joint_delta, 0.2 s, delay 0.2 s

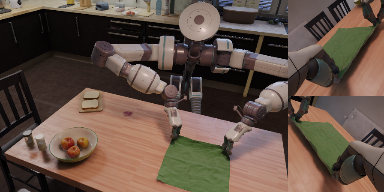R joints -34 131 54 136 39 -61 93, 626 -108 39, 8 1 -100, 98 21 8, 0, tips 21 52 153, 31 63 155, 8 56 151. L joints 134 62 -110 118 74 -37 20, 703 179 40, 5 -5 -100, -73 68 -7, 0, tips 21 -53 153, 31 -66 155, 5 -60 154. Torso joints 287. Camera 1661 -188 937, -85 -8 -53, -11 99 2

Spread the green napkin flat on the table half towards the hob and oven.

R498503491491518527475500t506539480i496471485m499493496 L496493495491530493455500t505460480i497527486m501513492
